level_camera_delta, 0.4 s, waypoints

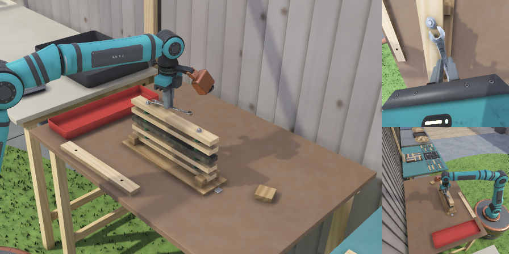R -54 839 1566, 0 100 0, 51 0 86, 13. Camera 1052, 2 51 86, 100 -3 0

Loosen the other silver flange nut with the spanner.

R484503504500500500493
